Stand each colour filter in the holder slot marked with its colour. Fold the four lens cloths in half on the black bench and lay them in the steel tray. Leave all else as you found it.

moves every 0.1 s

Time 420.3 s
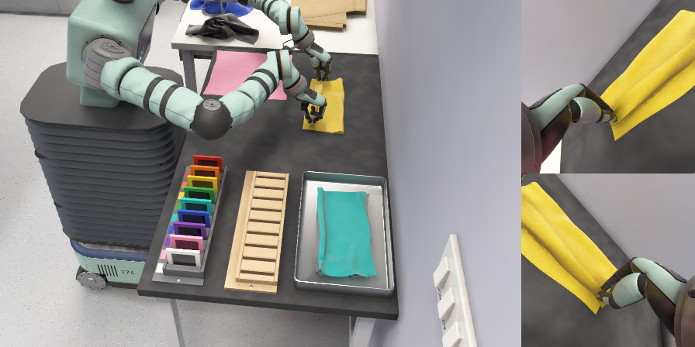C544 R536738548500600500599500486000t513532603i514543604m506538552e471690488 L544738600500600500401500514000t513460605i513447605m505461553e487701670

R500501500
hold
hold
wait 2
R499498500t501505498i501496498m500500501 Lt501491497i501508498m500501500
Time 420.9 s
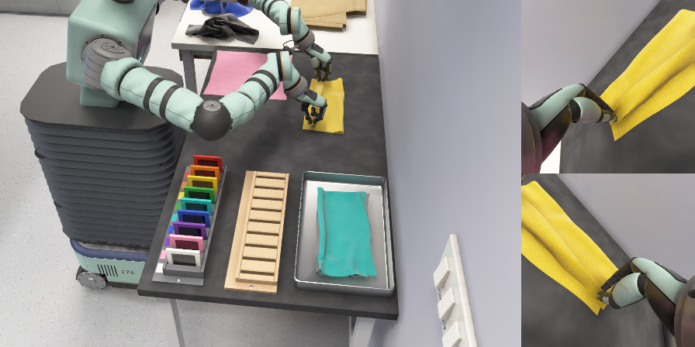C544 R536739548500600500599500487000t513532603i514543604m506538552e471691488 L544739600500600500401500514000t513460605i513447605m505461553e487701670

R498497500t500498500i500505500m500500503 L499497501t500504500i500501499m500500502
R498496500t500489501i499514501m499499507 L499496501t500516500i500494500m500503505
R499495500t499486501i498517501m499499508 L499496500t500521501i500491501m500501505
R499495500t500488501 L499495500t500519500
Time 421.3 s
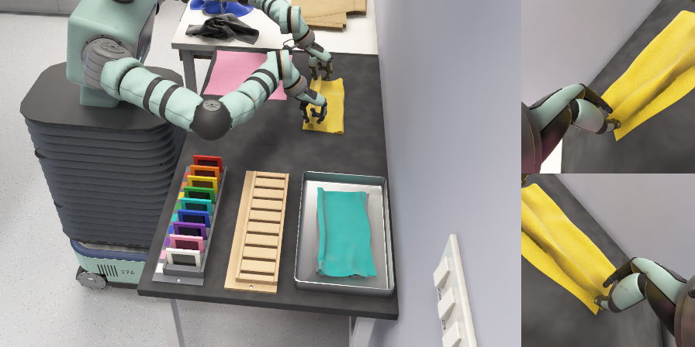C544 R536738548500600500599500487013t513521604i513558605m505537560e471690488 L544738600500600500401500514010t513475605i513441605m505463558e487701670

R499494500m500499503 L498494500i500496500m500500502
R499492500m500500502 L498492500t500505499m500500502
R499490501t500499500 L499490500m500500504
R499489501 L499489500m500500503
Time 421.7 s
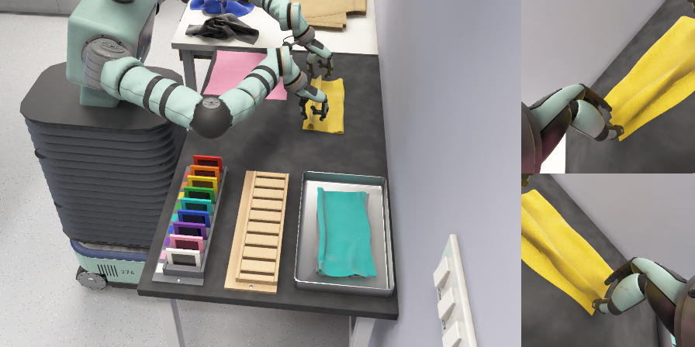C544 R536735548500600500599500487019t513517604i513562605m505536562e471689488 L544735600500600500401500514018t513482605i513439605m505463561e487699670

R499488500 L499488500
R499489500 L499489500
R499491500 L499491500
R499494500 L499494500
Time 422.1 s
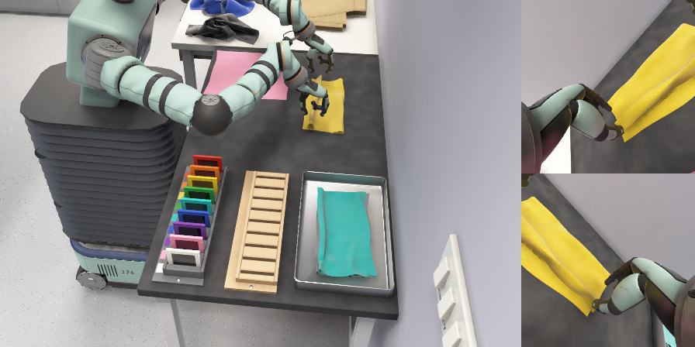C544 R536731548500600500599500487019t513517604i513562605m505536563e471686488 L544731600500600499401500514019t513482604i513439605m505463562e488697670

hold
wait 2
R500499500 L500499500
R502499500500500501500 L502499500
R505499499 L505498499501499500500
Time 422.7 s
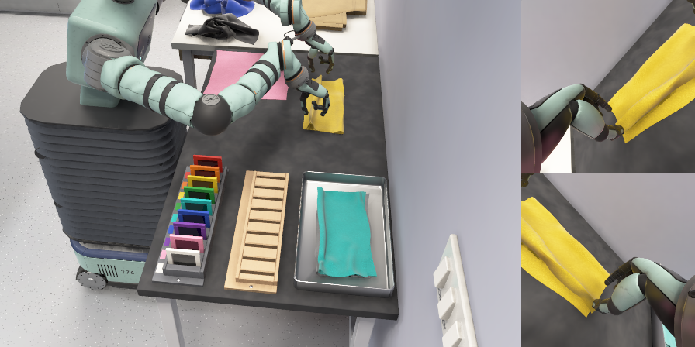C544 R537731548500600500599500486019t513517604i513562605m505536563e472686488 L545731600500600500401500514019t513482604i513439605m505463562e488697670

R509499499500499501500 L507498498501499501500
R512499499500499501500 L510499496500499502500
R515499499500499502500 L513499496500499502500
R516499499501498502500 L514499496501498501500
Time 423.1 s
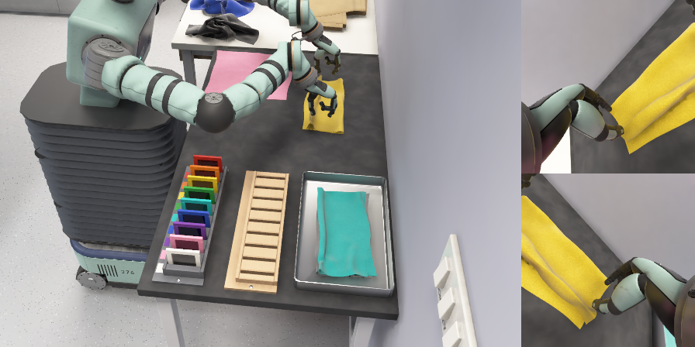C544 R543731547497600500599503488019t513517604i513562605m505536563e473687491 L550731598497600500401497512019t513482604i513439605m505463562e490696665

R516499499501498502500 L514499496500498501500
R516498498500499501500 L514500496500498502500
R515499499500499501500 L513500496
R515502499500499501500 L512503497500499501500
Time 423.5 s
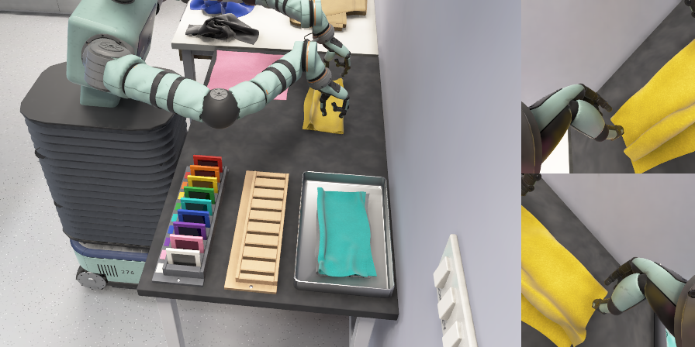C544 R550732547493600501599507490019t513517604i513562605m505536563e476687496 L556732596494600501401494509019t513482604i513439605m505463562e491695658

R513506499500499501500 L510507498500499501500
R509510500500500501500 L507510498500500501500
R505512499500500501500 L503512499
R501512500 L501510500
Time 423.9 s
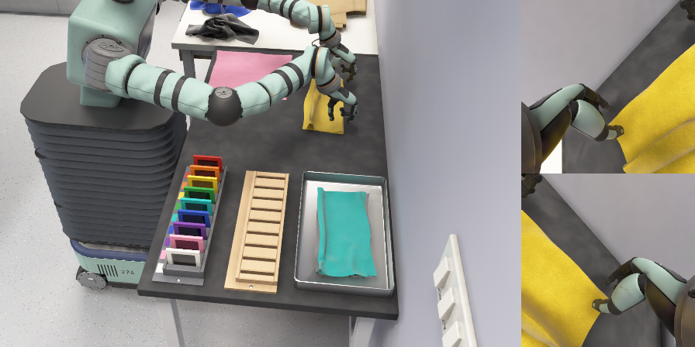C544 R555736546491600501599509491019t513517604i513562605m505536563e477690500 L560737595492600501401492509019t513482604i513439605m505463562e492697654

R499509500 L499508500
R499505500 L498505500
R499503500 L498502500500500500500
hold
